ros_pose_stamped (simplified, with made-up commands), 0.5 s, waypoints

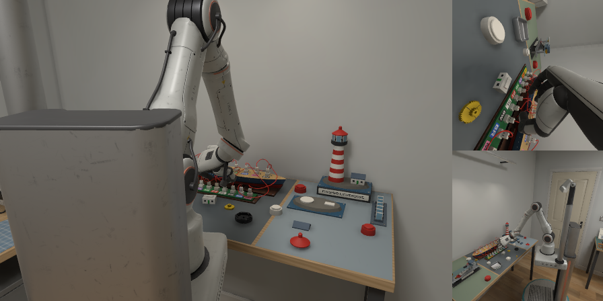R 646 -28 70, 66 -22 -72, 33 95 1, 35, tips 21 27 163, 21 106 165, 9 61 105, -14 57 94, -30 56 85. Base. Camera -491 -192 534, 95 11 -29, 11 -99 -2
pose: {position: {x: 0.6459, y: -0.0280, z: 0.0700}, orientation: {x: 0.155, y: 0.914, z: -0.056, w: 0.371}}
gripper: {position: 0.0350}
thumb: {thumb_x: 0.0212, thumb_y: 0.0273, thumb_z: 0.1634}
index: {index_x: 0.0215, index_y: 0.1057, index_z: 0.1646}
middle: {middle_x: 0.0090, middle_y: 0.0614, middle_z: 0.1051}
ring: {ring_x: -0.0138, ring_y: 0.0569, ring_z: 0.0938}
little: {little_x: -0.0299, little_y: 0.0557, little_z: 0.0848}
base: {forward: 0.0000, left: 0.0000, turn_left: 0.000}

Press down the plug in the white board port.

pose: {position: {x: 0.6437, y: -0.0274, z: 0.0842}, orientation: {x: 0.155, y: 0.914, z: -0.056, w: 0.371}}
gripper: {position: 0.0422}
thumb: {thumb_x: 0.0203, thumb_y: 0.0220, thumb_z: 0.1755}
index: {index_x: 0.0215, index_y: 0.1087, index_z: 0.1766}
middle: {middle_x: 0.0089, middle_y: 0.0620, middle_z: 0.1044}
ring: {ring_x: -0.0139, ring_y: 0.0569, ring_z: 0.0931}
little: {little_x: -0.0300, little_y: 0.0557, little_z: 0.0846}
base: {forward: 0.0002, left: 0.0005, turn_left: 0.000}
